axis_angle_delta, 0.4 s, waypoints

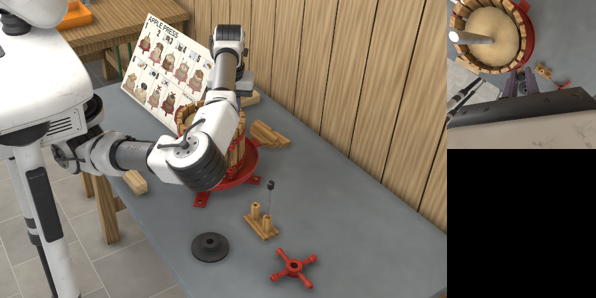R 632 -31 288, 11 10 -99, 76 -65 2, 17. Base. Camera 11 -989 1048, 42 67 -61, 85 -53 0

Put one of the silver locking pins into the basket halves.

position: 0.0 0.0 -3.9; rotation: 0.84 -0.52 -0.14 0.2; gripper: 0.0
base: 0.0 0.0 0.0
